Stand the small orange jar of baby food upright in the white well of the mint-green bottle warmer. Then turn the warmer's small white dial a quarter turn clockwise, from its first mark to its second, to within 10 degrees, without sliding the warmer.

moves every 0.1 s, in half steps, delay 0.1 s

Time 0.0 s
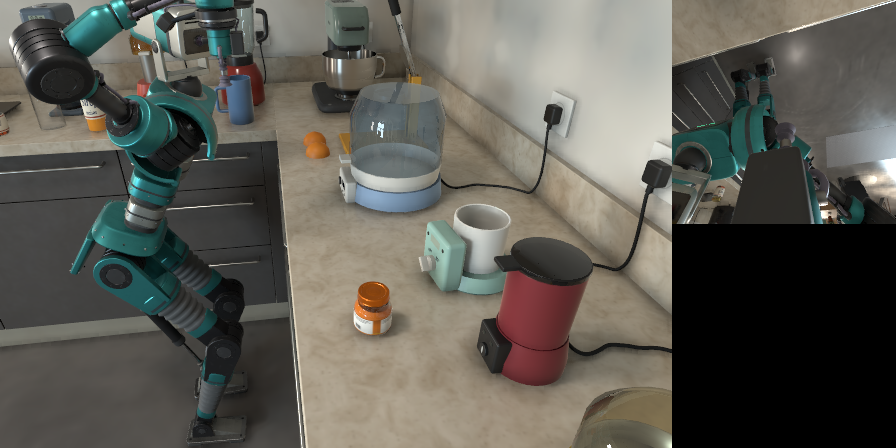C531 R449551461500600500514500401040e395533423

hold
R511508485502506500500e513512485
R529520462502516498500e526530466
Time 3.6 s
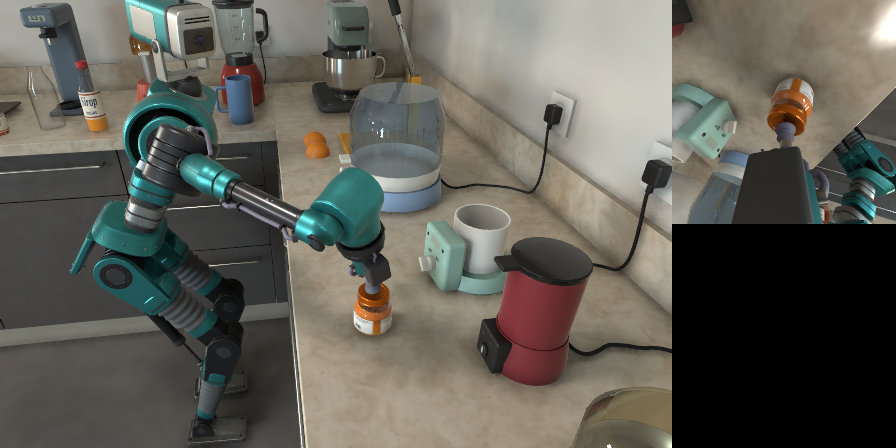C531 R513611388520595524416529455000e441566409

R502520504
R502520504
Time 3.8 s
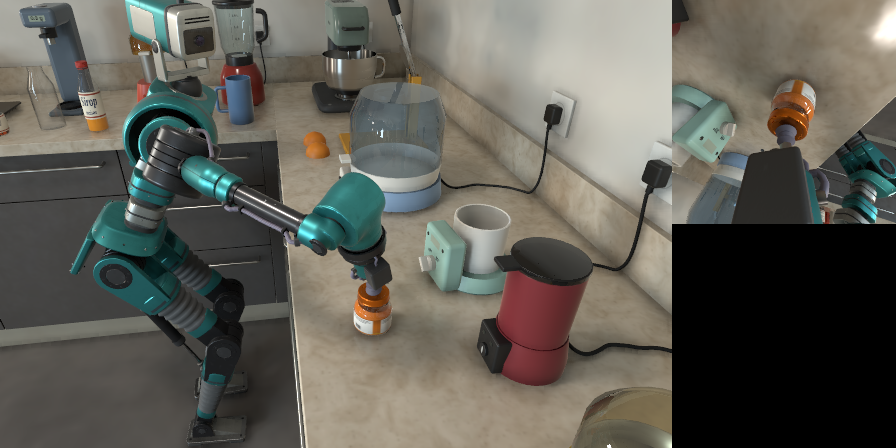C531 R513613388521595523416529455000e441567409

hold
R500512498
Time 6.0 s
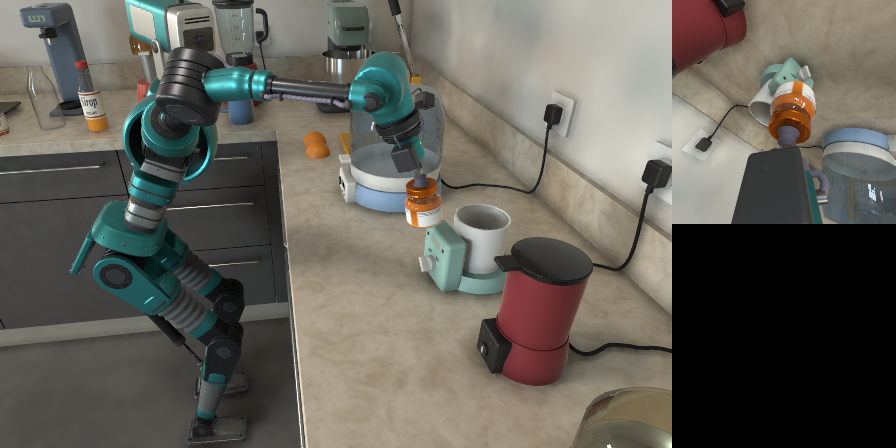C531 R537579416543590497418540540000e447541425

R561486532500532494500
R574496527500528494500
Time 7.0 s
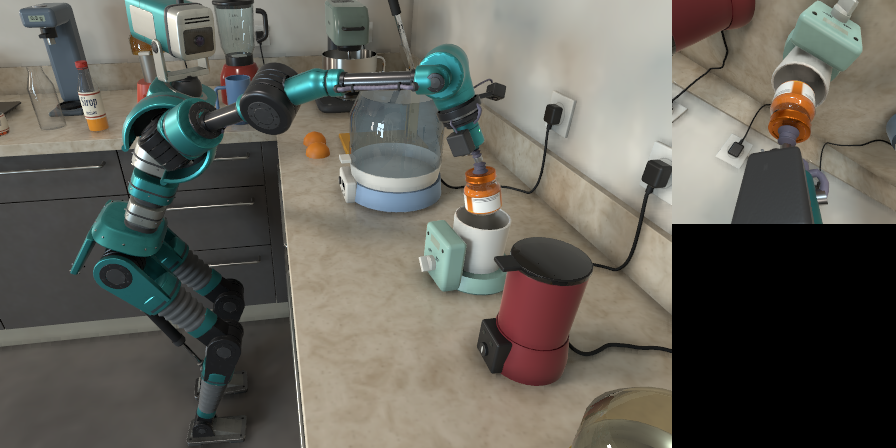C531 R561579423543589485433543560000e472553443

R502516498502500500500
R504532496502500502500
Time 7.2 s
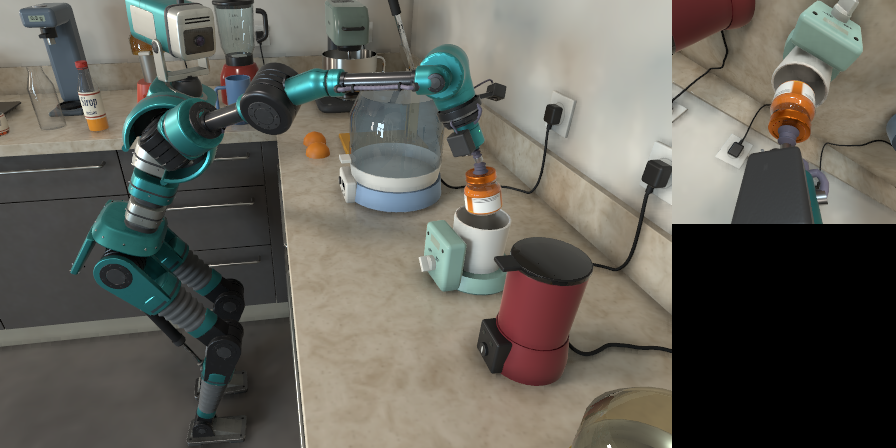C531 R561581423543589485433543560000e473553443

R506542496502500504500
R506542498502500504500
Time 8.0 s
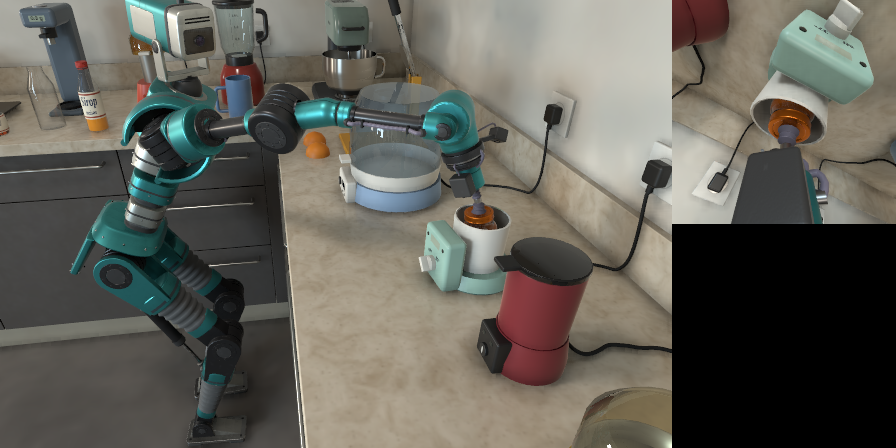C531 R562599422537592487430537562000e476562442

R502522500
R502516500
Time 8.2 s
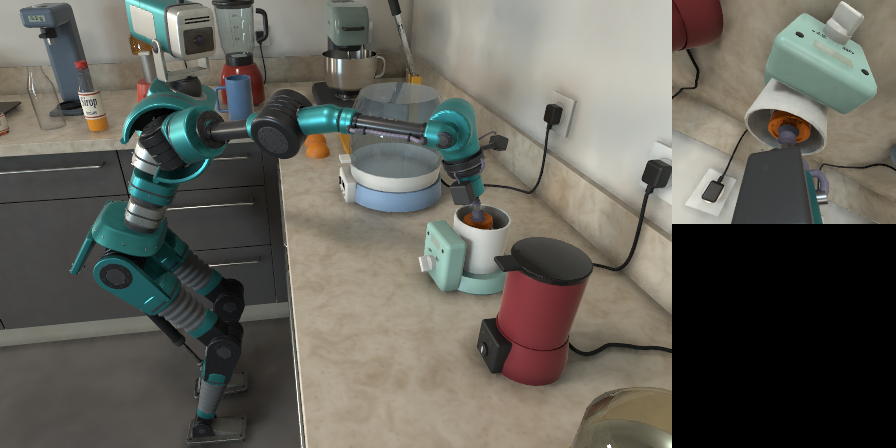C531 R563602422536592488430536562000e477564442

R500510500
R500506500
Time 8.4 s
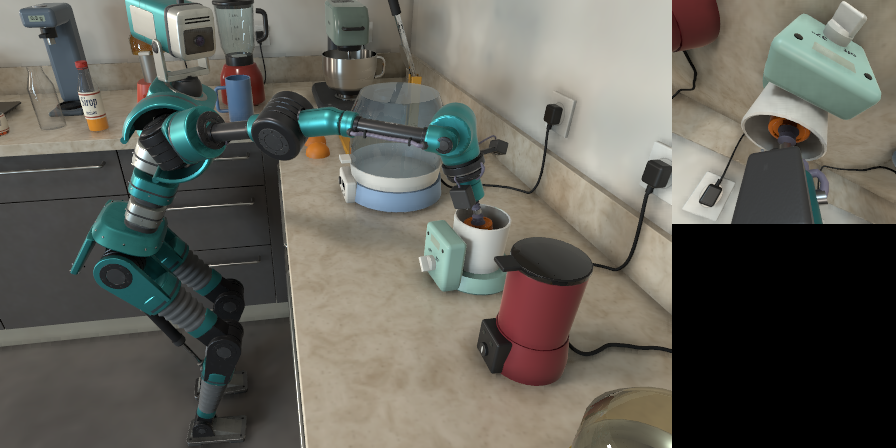C531 R563603422536592488430536562000e476564442

hold
hold
R500504500500500500530
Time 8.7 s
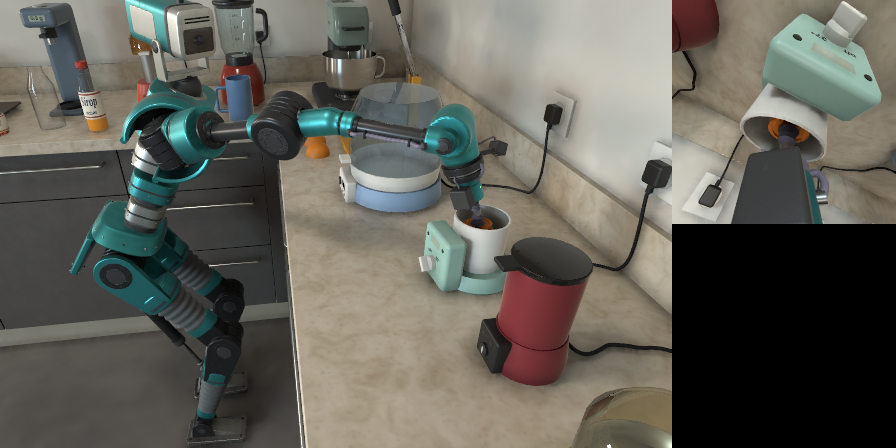C531 R563603422536592488430536562000e476564442

hold
hold
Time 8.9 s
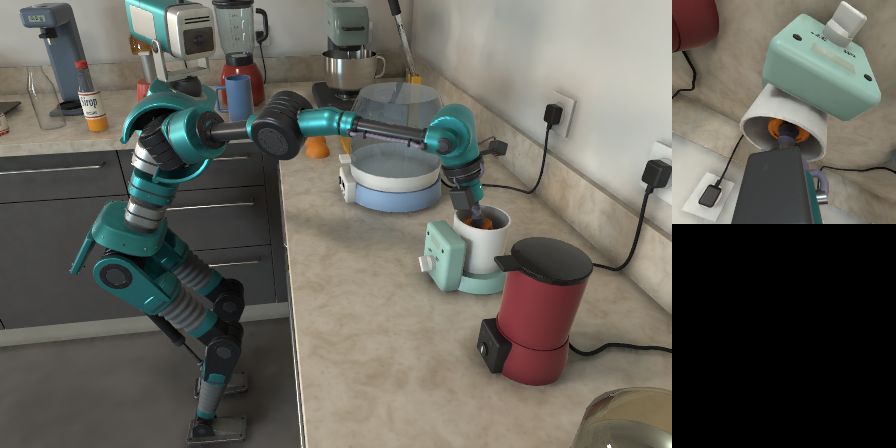C531 R563603422536592488430536562000e476564442

hold
hold
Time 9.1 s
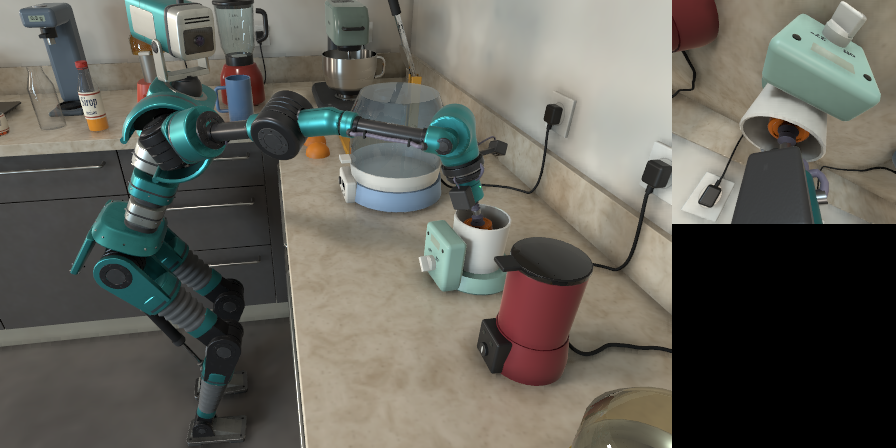C531 R563603422536592488430536562040e476564442

hold
R498496498
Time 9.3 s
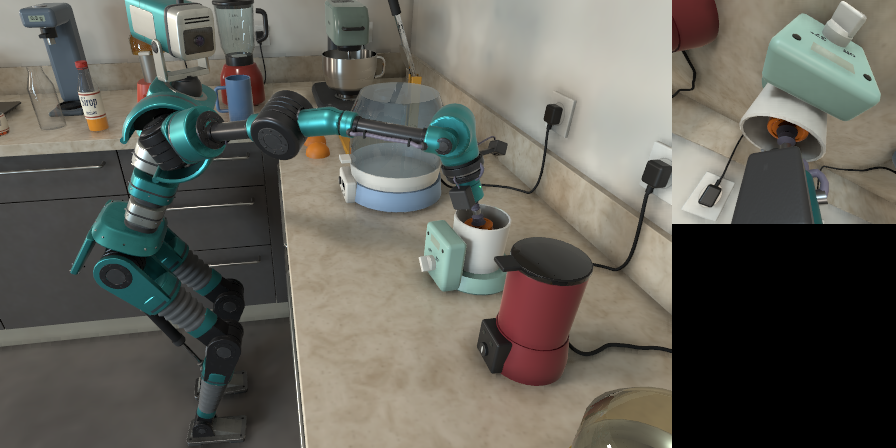C531 R563603422536592488430536562040e476564442

R496482500
R488462503
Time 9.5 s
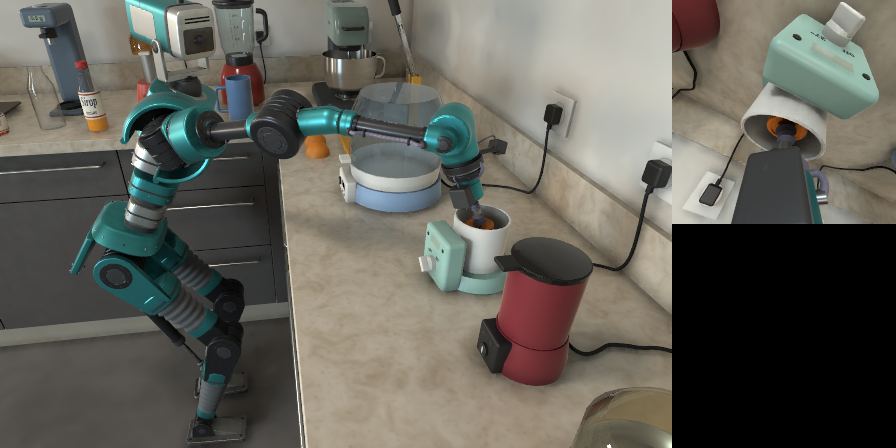C531 R562602422536592488430536562040e476563442

R480440503500498498500
R467444494497494492500
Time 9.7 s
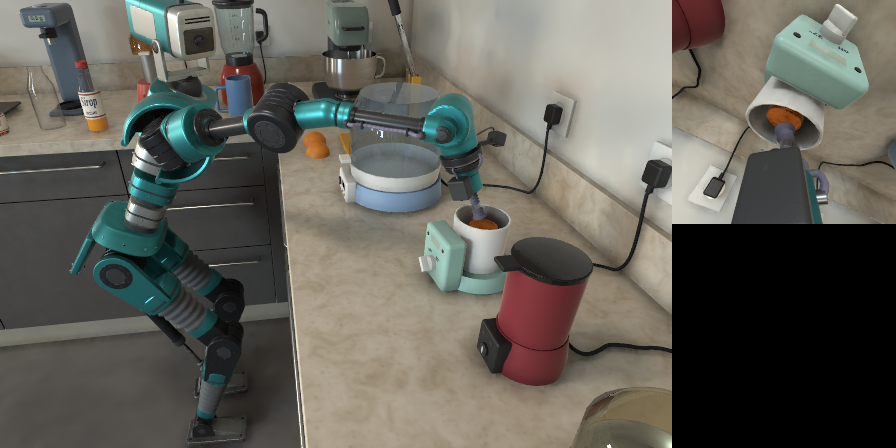C531 R560595423537592488430536561040e473558441

R459470485495486482500
R454490481494480476500e413454430
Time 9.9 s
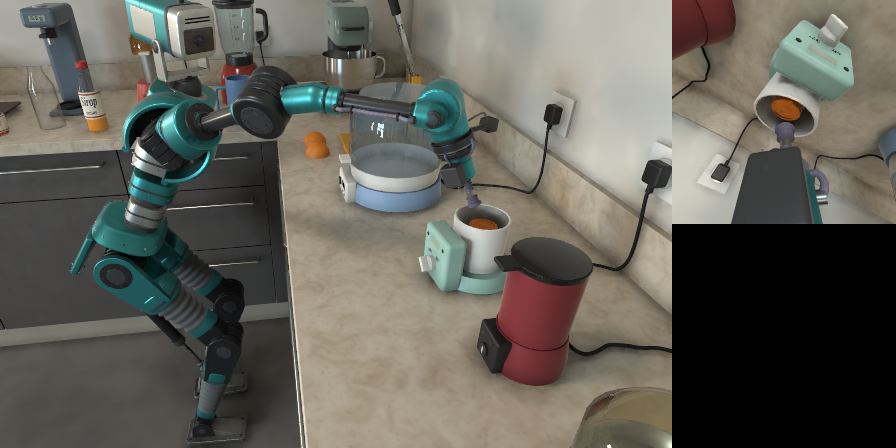C531 R556592421543589488429542557040e466550436

R452500479494478474500e412478426
R454506479494478472500
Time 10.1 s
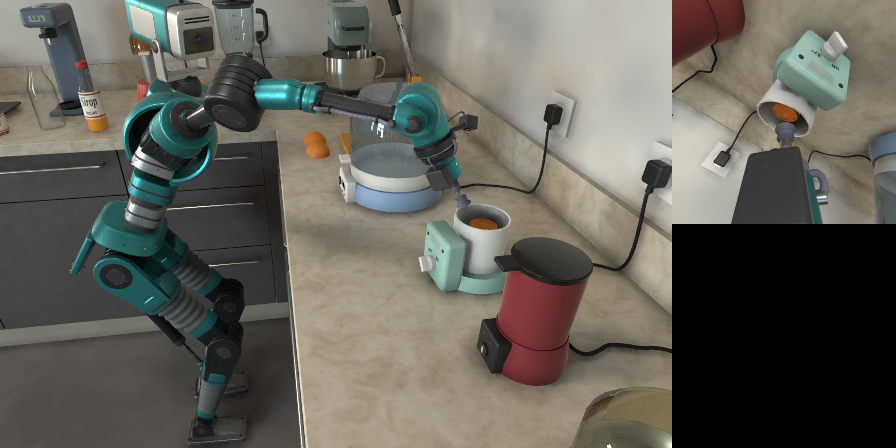C531 R550592419553584490430551550040e456547428

R454508479496478474500
R458510479498478474500
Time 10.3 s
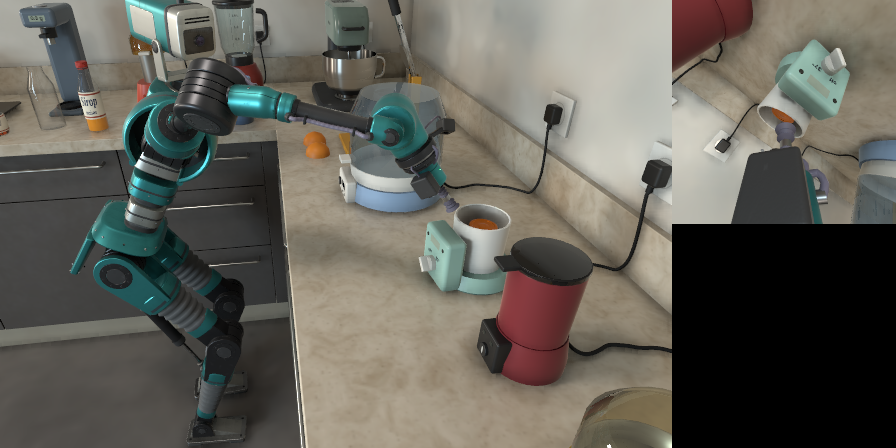C531 R545592416562578493432559543040e447548420

R460514479498478474500
R465518483498480474500
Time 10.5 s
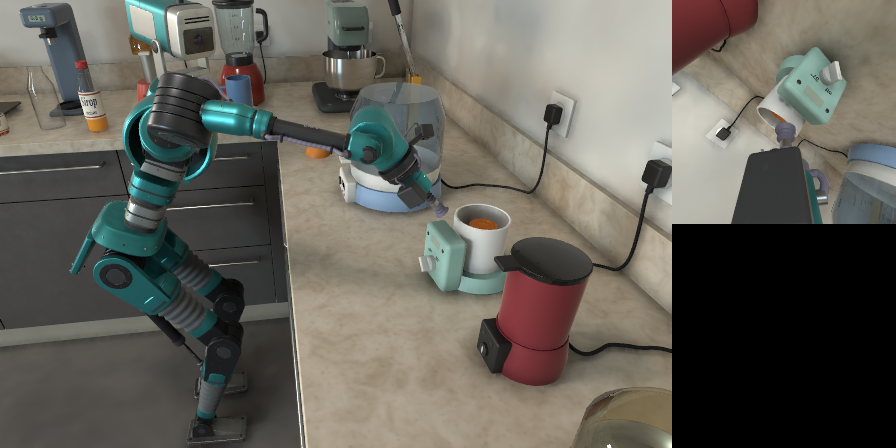C531 R541594414570571498435566537040e439553413

R469524484500482476500
R475530486502482478500
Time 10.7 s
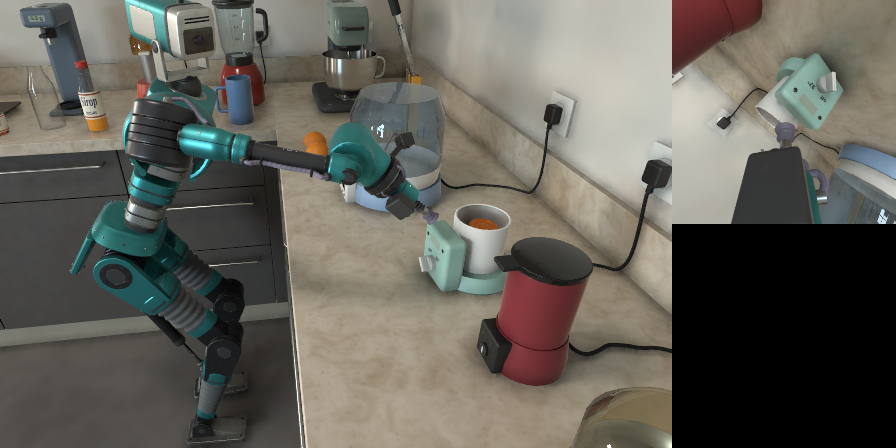C531 R537596412577564503439572532040e432561407

R483536489502482478500e464588469
R490542497500482478500e470572480
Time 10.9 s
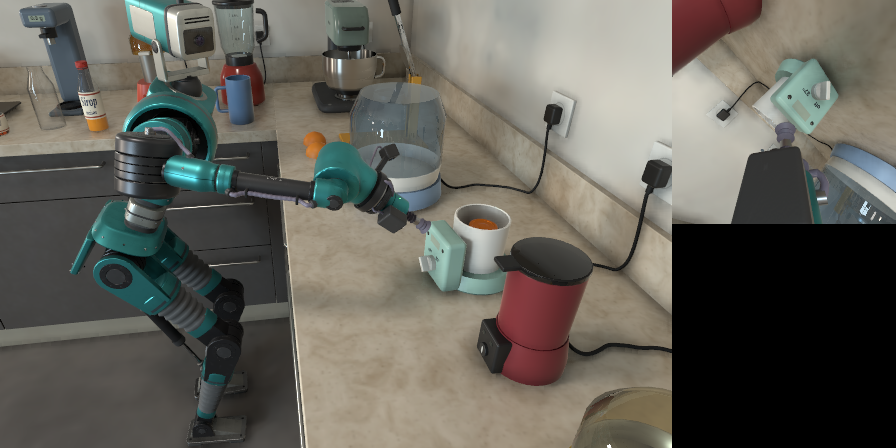C531 R535600411582557509443577529040e428571404

R494546500503482480500e477556488
R496546500504484480500e485542493
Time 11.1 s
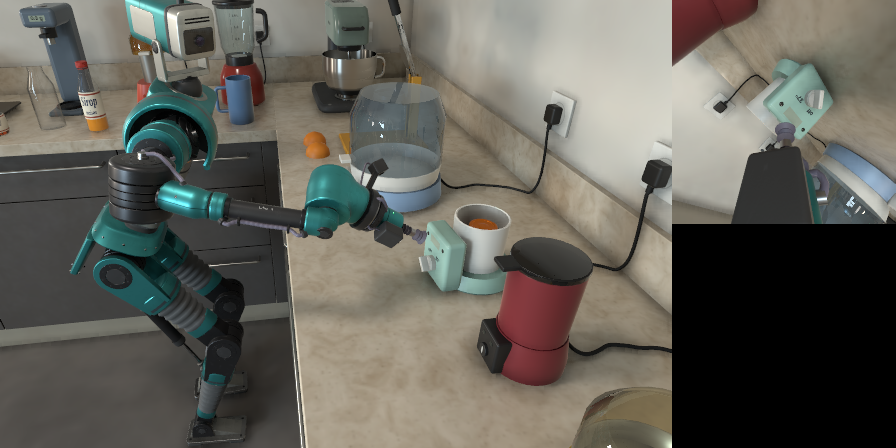C531 R535605411585550516447581526040e425577402

R498546496503488482500
R498540496501490486500
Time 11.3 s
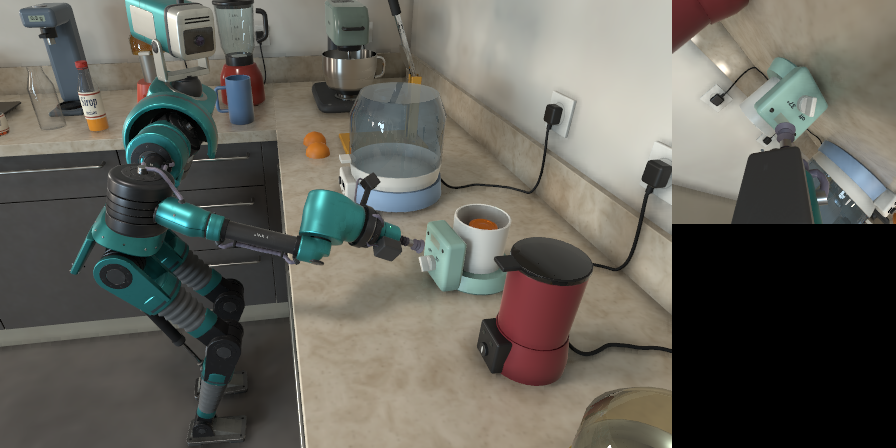C531 R534610411588544521452584524040e424581402

R498526496
hold
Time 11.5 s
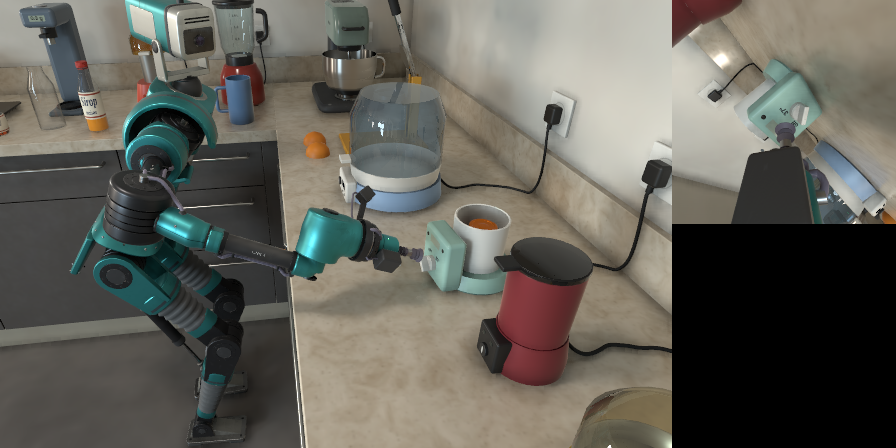C531 R534613411588541523454586523040e424583402

hold
hold
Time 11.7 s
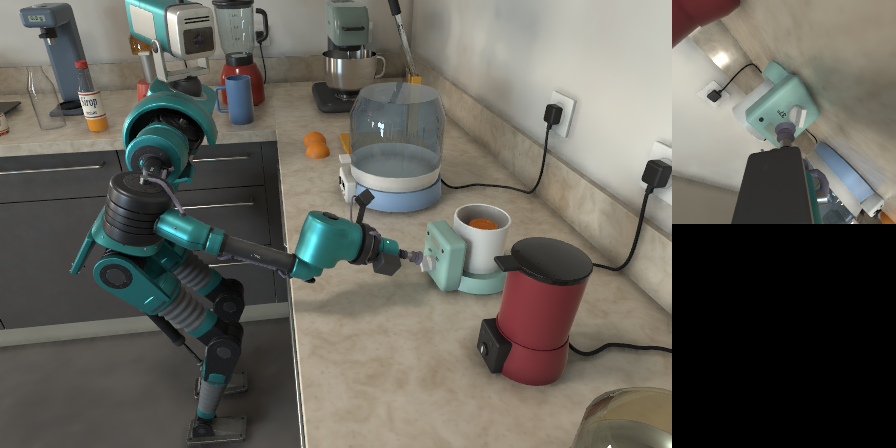C531 R534613411588541523454586523040e423583402

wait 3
Re498492502
hold
